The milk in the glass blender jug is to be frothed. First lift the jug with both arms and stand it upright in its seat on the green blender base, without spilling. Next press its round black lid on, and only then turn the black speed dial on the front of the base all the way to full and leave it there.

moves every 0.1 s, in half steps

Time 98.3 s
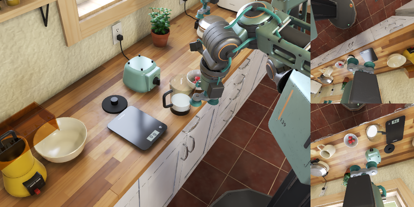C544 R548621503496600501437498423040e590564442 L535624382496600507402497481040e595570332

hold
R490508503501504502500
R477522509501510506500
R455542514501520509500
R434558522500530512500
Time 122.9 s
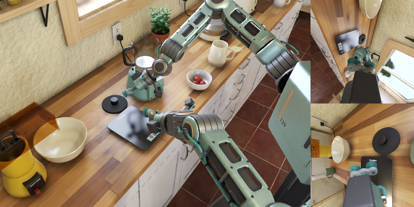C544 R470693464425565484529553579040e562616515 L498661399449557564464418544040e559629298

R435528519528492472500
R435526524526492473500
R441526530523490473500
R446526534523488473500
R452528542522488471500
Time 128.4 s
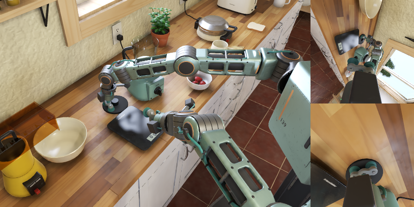C544 R448724476489599503441491580000e532651466 L499661399449557564464418544040e559629298

R502464499498514501500
R504426495497522499500
R513402490497528499500
R517392485499530498500
R516392484499528498500
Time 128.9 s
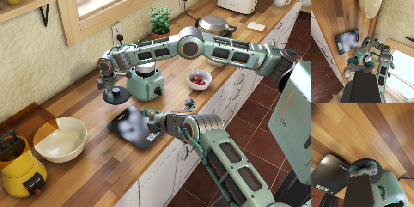C544 R450706475490599502458493591000e533631465 L499661399449557564464418544040e559629298

R513394483499528498500
R513394486501530497500
R513394490501528497500
R516394495499528498500
R521396504499530498500e518454492
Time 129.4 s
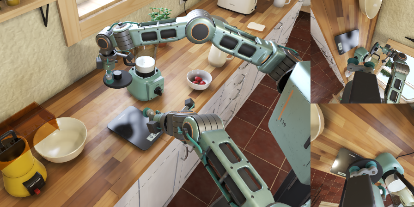C544 R455675472492600504485495599000e538613462 L499661399449557564464418544040e559629298

R526398513501530497500
R533404525501530497500
R539410535501530497500
R542420545501532497500
R541430546501530497500
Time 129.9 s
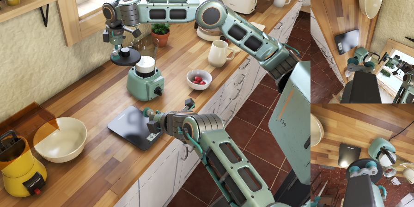C544 R465651480495600505513496599000e545600463 L499661399449557564464418544040e559629298

R529452534502524499500
R515470521502518499500
R505486509502510499500
hold
hold
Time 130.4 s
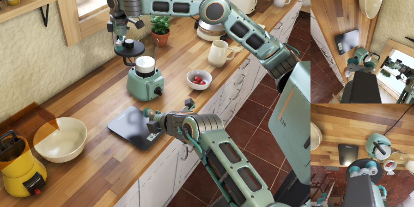C544 R468646483497600505524496597000e548596464 L498661399449557564464418544040e559629298

hold
R507500517503500501500
R516502535
R527502554503500501500
R536502569503500501500
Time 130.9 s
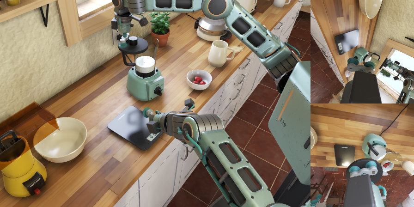C544 R472646492497600507524495597000e550593468 L498661399449557564464418544040e559629298

R537502576504500502500
R537502576
R535504572504500500500
R532510563504500500500
R522518545504500500500
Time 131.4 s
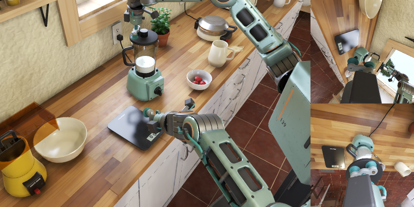C544 R481648510496600509524493597000e557588478 L499661399449557564464418544040e559629298

R512520525
R506514510503500501500
hold
R500500500
hold
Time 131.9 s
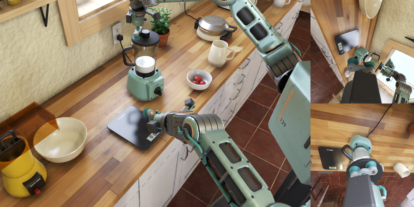C544 R482650512496599510524492597000e558588481 L499661399449557564464418544040e559629298

hold
R501508502
R501516502
R500518500
R500516500
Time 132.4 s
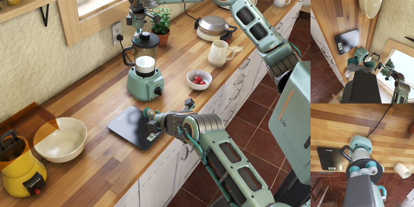C544 R483653512496599510524492597000e558588482 L499661399449557564464418544040e559629298

R500514500502500503500
R500516500503500505500
R500522500502500508500
R500526500
R500526500503500505500
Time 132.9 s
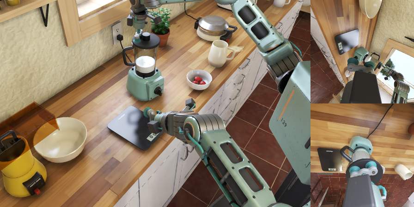C544 R483654512493599511524491597000e559588483 L499661399449557564464418544040e559629298

hold
hold
hold
R501512502500500500500
R501500502500500496500
